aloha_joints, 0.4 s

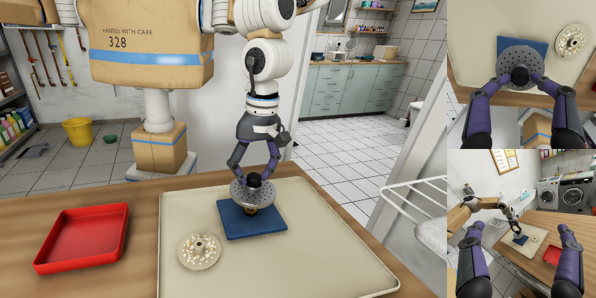R joints 89 34 -38 133 -64 -12 -127, 366 -10 508, 43 88 -21, 83 -47 -31, 126, tips 0 -74 146, 0 74 147. L joints 107 46 -121 82 -71 13 -111, 429 412 120, 0 0 -100, 55 -84 0, 35, tips 0 25 146, 0 -27 147. Torso joints 542. Base. Camera 830 407 398, -87 -13 -47, -17 99 3
[1.859, 0.807, -2.120, 1.439, -1.243, 0.232, -1.941, 0.28, 0.000, 0.025, 0.146, 0.000, -0.027, 0.147, 1.548, 0.601, -0.664, 2.315, -1.120, -0.203, -2.220, 1.00, 0.000, -0.074, 0.146, 0.000, 0.074, 0.147, 0.542, 0.000, 0.000, 0.000]

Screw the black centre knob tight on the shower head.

[1.827, 0.818, -2.060, 1.426, -1.280, 0.207, -1.105, 0.30, 0.000, 0.027, 0.146, 0.000, -0.027, 0.147, 1.548, 0.601, -0.664, 2.314, -1.120, -0.204, -2.221, 1.00, 0.000, -0.074, 0.146, 0.000, 0.074, 0.147, 0.542, 0.000, 0.000, 0.000]
